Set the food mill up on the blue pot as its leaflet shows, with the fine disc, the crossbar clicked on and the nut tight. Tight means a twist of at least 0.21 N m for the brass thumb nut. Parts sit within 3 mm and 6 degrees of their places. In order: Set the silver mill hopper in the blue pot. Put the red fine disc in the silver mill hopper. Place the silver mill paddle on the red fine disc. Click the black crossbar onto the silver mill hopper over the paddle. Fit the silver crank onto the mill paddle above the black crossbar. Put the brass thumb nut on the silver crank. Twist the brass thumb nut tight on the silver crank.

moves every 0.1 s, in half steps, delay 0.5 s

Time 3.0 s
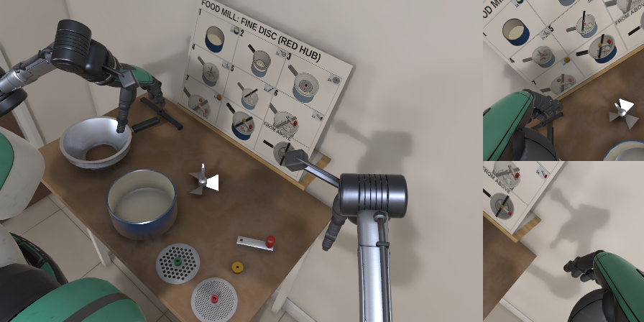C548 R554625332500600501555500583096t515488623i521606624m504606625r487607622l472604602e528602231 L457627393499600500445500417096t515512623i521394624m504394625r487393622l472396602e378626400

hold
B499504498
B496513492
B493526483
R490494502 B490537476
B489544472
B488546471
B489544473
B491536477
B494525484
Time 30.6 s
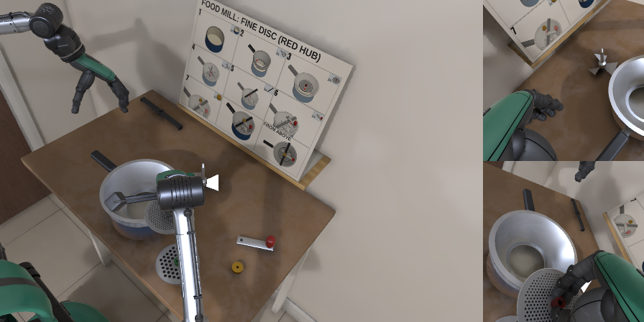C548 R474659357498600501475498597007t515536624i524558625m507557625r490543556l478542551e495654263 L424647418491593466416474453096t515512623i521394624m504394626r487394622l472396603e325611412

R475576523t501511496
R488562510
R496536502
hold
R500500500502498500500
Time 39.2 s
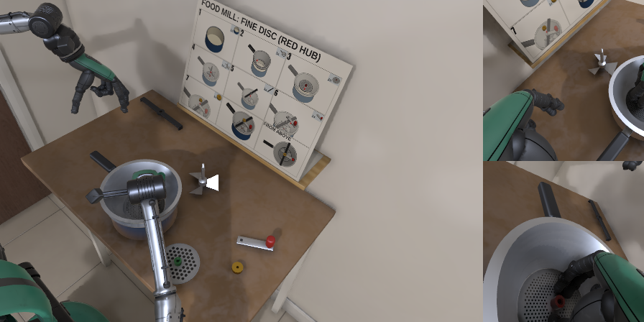C548 R455687378496600503476496597026t515526624i524567625m507567625r490540566l478539560e485667277 L424647418491593466416474453096t515512623i523395624m507394625r490460571l479462566e325611412

R514438496498508502500t500500499 L566522486508502498500t500487502i500510501m500507500
R534424487490518506500t500499500i500501500 L591528481514502496500t500482502i500515501m500512500
R557424474486528510500t500493500i500506500m500506500 L605534475516504495500i500512500m500512500
R571430466484532509500t500492501i500507500m500507500 L609538474516504495500t500489500i500511500m500512500
R577438460482534511500 L609538474518504495500t500489500i500512500m500512500e596504507
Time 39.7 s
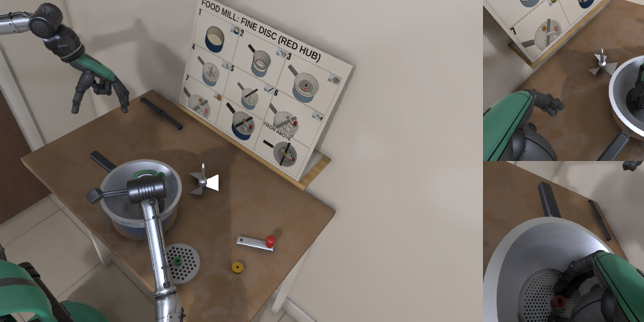C548 R455686378497600503476497597025t515527624i524567625m507567625r490540566l478539560e486666278 L426648417491594466415475453096t515512623i523395624m507394625r490460567l479461560e328611413

R581442461482534511500t500497500 L609536474518502493500t500487500i500512500m500512500e596502501
R583444459484532513500 L609538476518502493500t500489500i500512500m500512500e598506493
R585444459486532514500 L609540476518502493500t500492500i500505500m500512500e603512485
R583446457486534514500 L607540475518504493500t500498500i500505500m500505500e599512479
R581450457486532514500e529456477 L603546475516504493500i500501500m500502500e595516473
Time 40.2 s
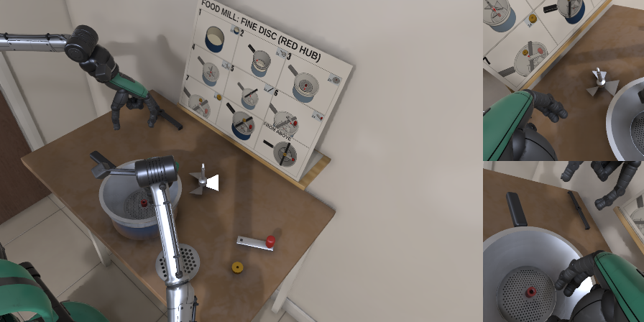C548 R467668372490599495495505600037t515521625i524573625m507573625r490540566l478539560e492659279 L450656413493597477413483453064t515491625i523414625m507411625r490460567l478461560e350613417

R571456464488528514500e533444471 L585544481514502494500t501489498i500508499m500505499r500500498l501499499
R557464472492522512500e527444469 L562540486512502494500t500499500i500501500m500501500r500500499l501500500
R533478481494514508500e517466479 L534528491t500501500m500501500
R514488492498506502500 L514512496
L502502502502500498500m500501500
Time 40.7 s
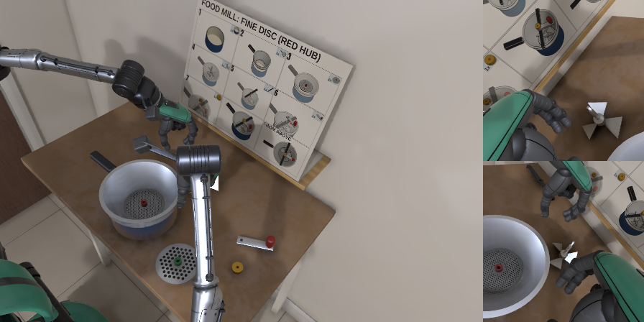C548 R487654361475596487523519595040t515519624i524574625m507574626r490540566l478539560e498651275 L477666407497600492411494454037t515479625i523427625m507427625r490460567l478461560e375615413

hold
hold
L500512502
L502532508
L502552508502500500500
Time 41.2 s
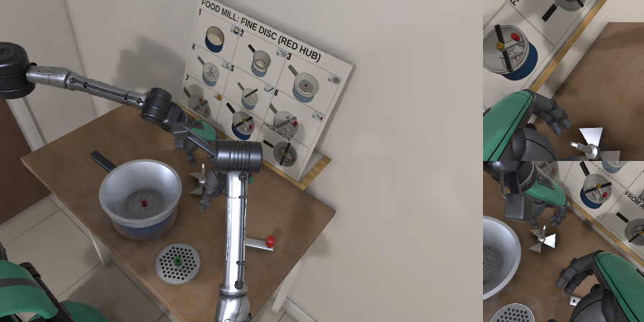C548 R497647356466593486534526590040t515519624i524574625m507574626r490540566l478539560e502643270 L489674405499600499411499455034t515477624i523429625m507429625r490460566l479461560e383618409

L502560506
L500564500
L500562500
L500554500500498498500e504522494
L500544500e504514494
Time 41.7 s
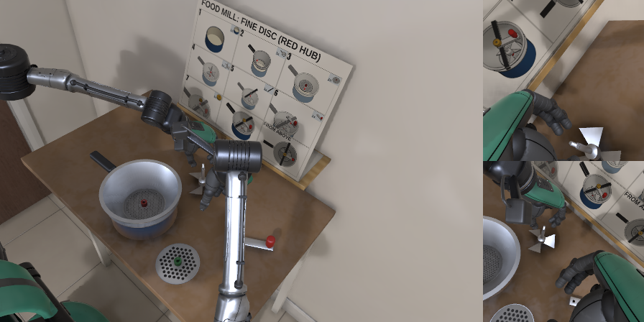C548 R497647356467593486534526590040t515519624i524574625m507574626r490540566l478539560e502643270 L489678406500600500411500455034t515478624i523429625m507429625r490460566l479461560e383621409

L500526500
L498512500
hold
Lt500498500i501501500m500501500
Lt500495500i500505500m500505500
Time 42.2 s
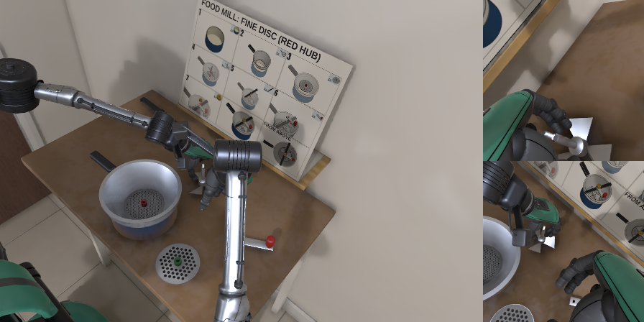C548 R497647356467593486534526590040t515519624i524574625m507574626r490540566l478539560e502643270 L489693406500600500411500455034t515478624i523429625m507429625r490460566l479461560e385627407

Lt500495500i500505500
L500500500t500495500i500506500m500505500
Lt500495500i500506500m500505500
Lt500500499i500506500m500505500
Lt500501500i500506500m500505500
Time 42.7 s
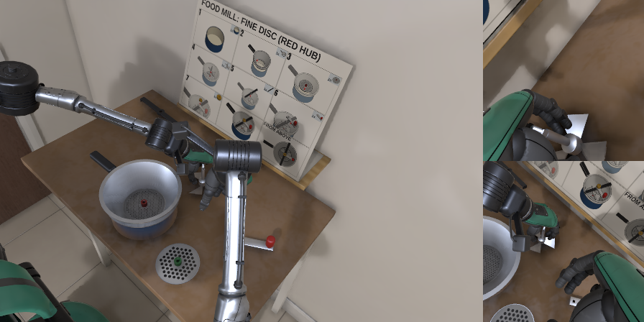C548 R497647356467593486534526590040t515519624i524574625m507574626r490540566l478539560e502643270 L489695406501600500411501455032t515477624i524429625m507430625r490460566l479461560e385628407

Lt500495499i499503499m500501499
Lt501486497i499503498m500502498r500499498l500499498
Lt502480494i499505497m499504497r500500497l500500497
Li499508497m499507497r500500497
L500488500t502487497i499508498m500506498r500500497l501500497
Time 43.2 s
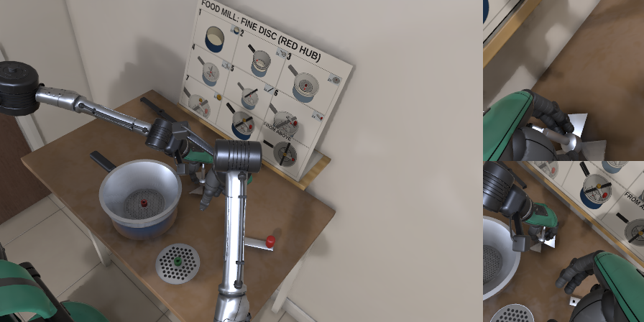C548 R497647356467593486534526590040t515519624i524574625m507574626r490540566l478539560e502643270 L489695406501600500411501455020t515472624i524437626m507438626r490460566l479461560e385628407

L500470498t501490497i498507498m500505498r500500497
L498452498r500500497l501499498
L496442496r500500497l500500498
L494442494t502488497m500505498l500500498
L494448494t502486496i499508498m500506498r500499497l500500498
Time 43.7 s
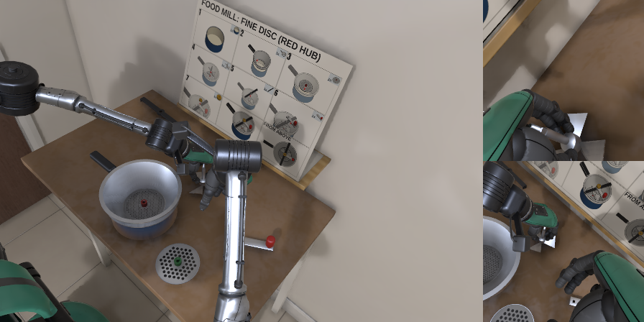C548 R497647356467593486534526590040t515519624i524574625m507574626r490540566l478539560e502643270 L489695406500600500411500455017t515469624i524437625m506438625r490460563l479461557e385628407

L496466496t502484495i499509497l500499498
Lm500507497
Lr499499499l500499499
Ll500499499
L498498498
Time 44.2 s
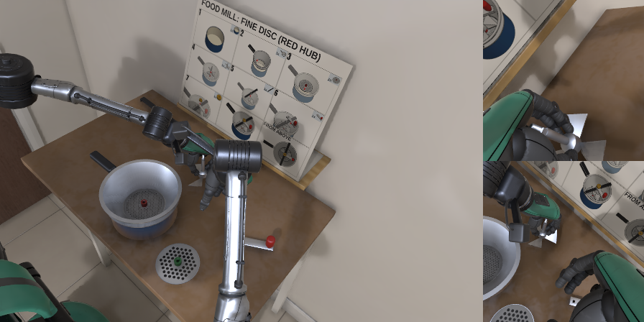C548 R497647356467593486534526590040t515519624i524574625m507574626r490540566l478539560e502643270 L489683405501600500411501455017t515470624i523437625m506438625r491460559l479460553e383622409

L498480498500502500500r500498499
L498456498500506500500e496476504
L492426496500510500500e490462508
L484404489500512500500e480454511
L471398477500514500500e472456513
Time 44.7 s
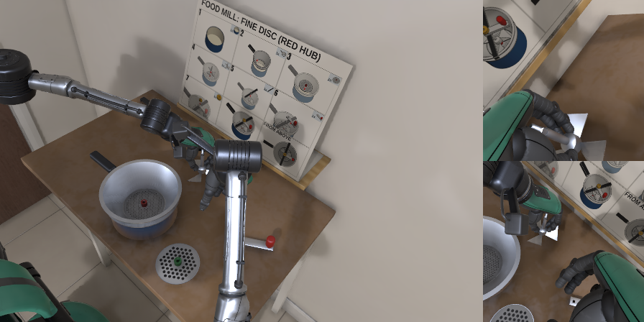C548 R497647356467593486534526590040t515519624i524574625m507574626r490540566l478539560e502643270 L488680405500600500411500455017t515469624i524437625m506438625r490458556l478459551e382622409

L455402465500514500500e462458515
L436422450500516502500e449466516
L420448437500516502500e441476516
L412480431500516502500e435490516
L410506431500514500500e436502514
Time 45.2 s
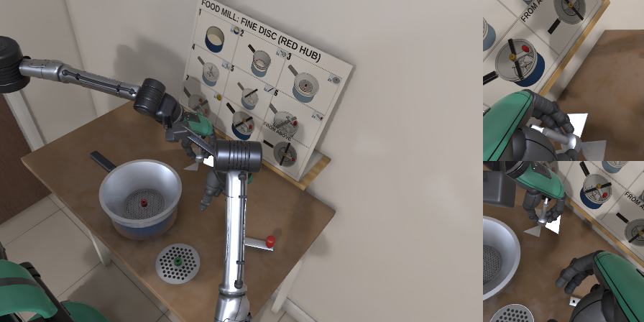C548 R497647356467593486534526590040t515519624i524574625m507574626r490540566l478539560e502643270 L485662403501600500407501462017t515469624i524437625m506438625r490457556l478459551e378613411

L418538437500514502500e442516512
L430566446500514502500e452528508
L447590458500516502500e464538505
L465602471500516502500e476546503
L481594483500512502500e486542502
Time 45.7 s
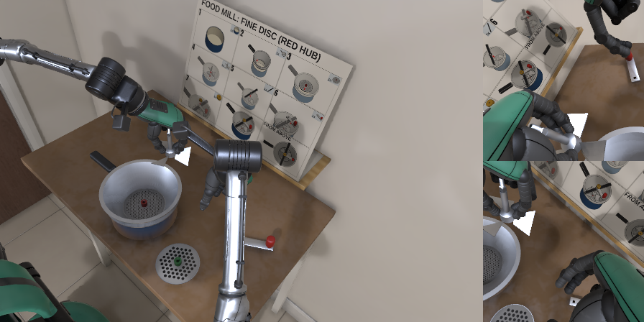C548 R497647356467593486534526590040t515519624i524574625m507574626r490540566l478539560e502643270 L466652388501600501403501475017t515469624i524437625m506438625r490457556l478459551e363608416

L490576492500510502500e492534500
L496544498500506500500e496520498
L498518500e498508500
hold
L500498500
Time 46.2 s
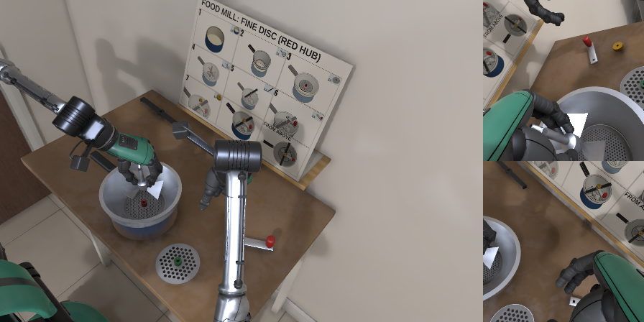C548 R497647356467593486534526590040t515519624i524574625m507574626r490540566l478539560e502643270 L454673378500600502401500487017t515469624i524437625m506438624r490457556l478459551e355618417

hold
hold
L500508500496500500500
L500516502494500500500
L500522504494498500500
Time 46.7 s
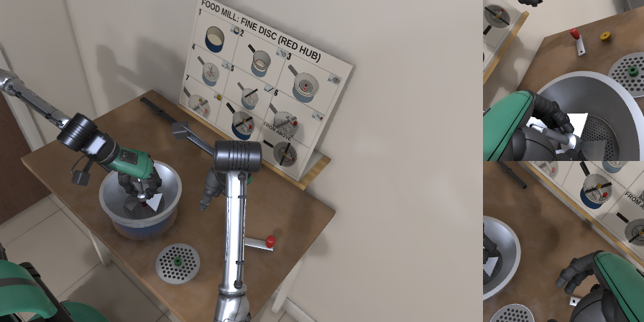C548 R497647356467593486534526590040t515519624i524574625m507574626r490540566l478539560e502643270 L453679378500600502401500490017t515469624i524437625m506438624r490457556l478459551e355620417

L500522502
hold
L498504498
hold
hold
L500500500t501488496i499507498m500505498
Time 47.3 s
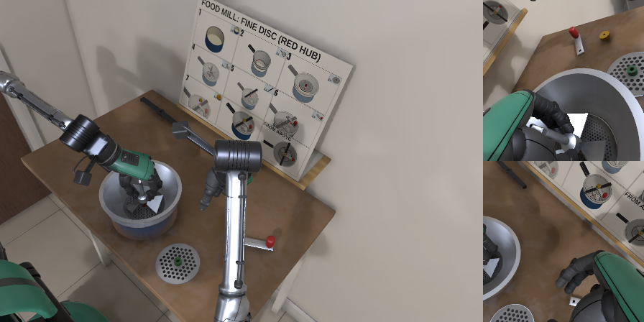C548 R497647356467593486534526590040t515519624i524574625m507574626r490540566l478539560e502643270 L453682379500600498401500489017t515469624i524437625m506438624r490457556l478459551e354622416

Lt500496499i500502499m500502499
Lt500501500i500499500m500499500
Lt500501500i500498500
Lt500501500i500498500m500498500
hold
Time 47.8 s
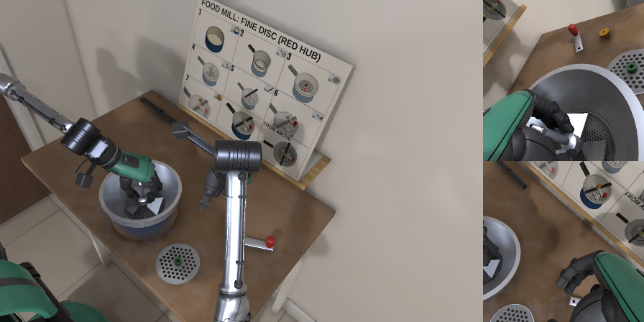C548 R497647356467593486534526590040t515519624i524574625m507574626r490540566l478539560e502643270 L453684378500600498401500489017t515469624i524437625m506438625r490457556l478459551e354623416

L500494500t500502500i500498500m500497500
L500472500t500506500i499494500m500494500r500501502l500502502
L500444500t500505500r500502506l500502505
L500420500r500501504l500501504e494460504
L500412504m500498500r500503504e496454502
L497422528500494500500r500502504l501500504
L494446556500488500500
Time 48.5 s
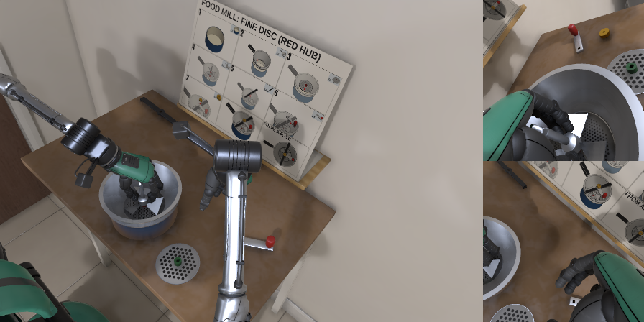C548 R497647356467593486534526590040t515519624i524574625m507574626r490540566l478539560e502643270 L453683379500600498401500489024t515473624i524434625m506435625r490457556l478459551e354622417

L493478588500484500500l501501504
L493504606500480500500t501503500i500497500m500497500r500500502
L492520614500478500500r500499501l500500501
L492522614502478500500r500499501
L490524612502478502500t500501500e480504499
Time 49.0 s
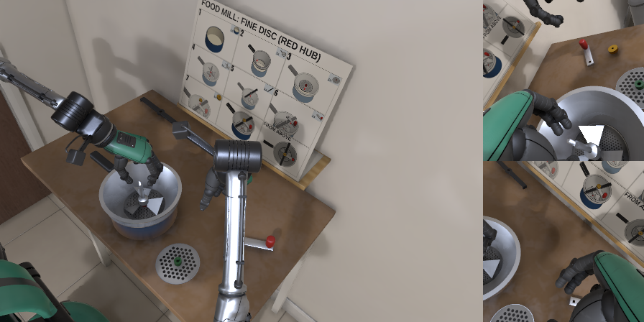C548 R497647356467593486534526590040t515519624i524574625m507574626r490540566l478539560e502643270 L453664382501600498401501486033t514477624i523429625m507429625r490461563l479461557e351613417

L490526612502478500500e488502500
L492528612500478500500
L492528612500478500500
L490528610502476500500
L492528610502476500500
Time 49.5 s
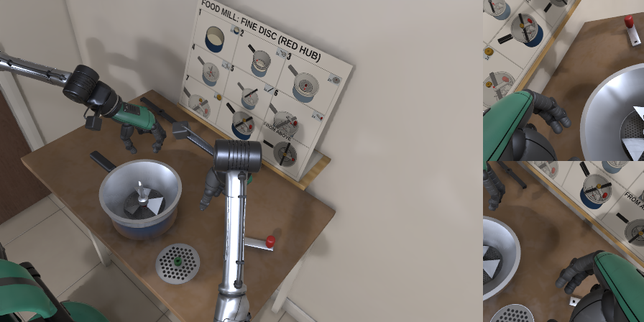C548 R497647356467593486534526590040t515519624i524574625m507574626r490540566l478539560e502643270 L451666409501600499405500469039t515480624i523426625m507426625r490460565l479461560e343615417

L492528610502478500500
L492530610502478500500e526508501
L492532610502478500500e536508501
L495532608502478500500
L493534606502478500500
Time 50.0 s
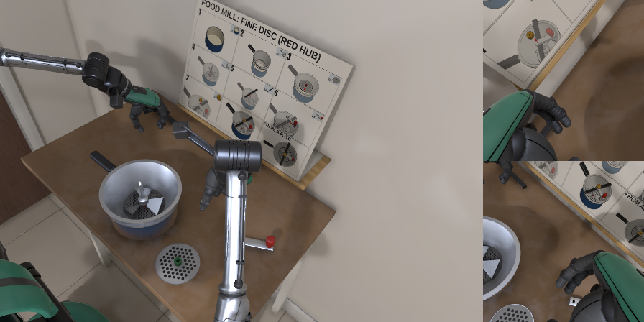C548 R497647356467593486534526590040t515519624i524574625m507574626r490540566l478539560e502643270 L449674438500600499413500451039t515480624i523426625m507426625r490460566l479461560e344618417

L493536600502478500500
L495536582502482500500
L498532560502486500500
L499518532
L502506510
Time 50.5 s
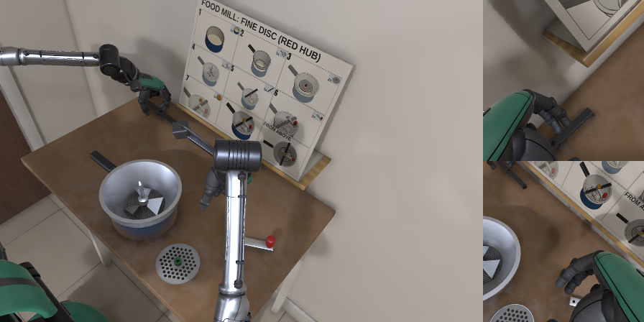C548 R496647356467593486534526590040t515519624i524574625m507574626r490540566l478539560e502643270 L447682466500600499424499435039t515480624i523426625m507426625r490460566l479461560e353621417

hold
hold
hold
hold
L502514498500498500500
